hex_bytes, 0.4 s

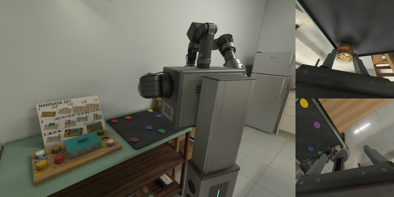R 378 223 1309, 0 100 0, 95 0 31, 110. L 324 585 1156, 44 90 2, -6 0 100, 49. Base. Camera 1402, 1 30 95, 100 -3 0

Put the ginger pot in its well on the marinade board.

80080080080080080000098F73B5657DD8037C3A90800800800
